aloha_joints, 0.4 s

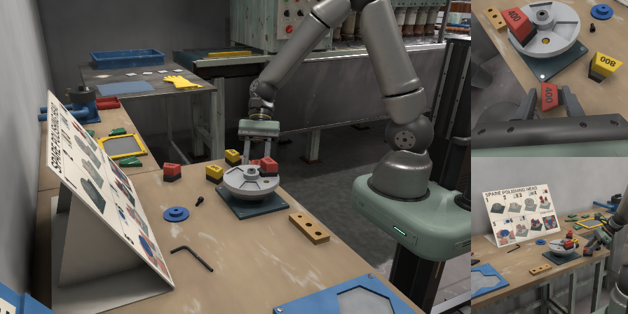R joints 57 20 15 124 46 55 46, 411 -159 36, 37 56 -74, 84 -54 0, 42. Torso joints 433. Base. Camera 842 655 471, -38 -83 -41, -91 41 1
[1.001, 0.346, 0.257, 2.170, 0.804, 0.965, 0.810, 0.38, 0.433, 0.000, 0.000, 0.000]

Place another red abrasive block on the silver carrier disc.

[1.001, 0.347, 0.257, 2.170, 0.804, 0.965, 0.810, 0.00, 0.433, 0.000, 0.000, 0.000]
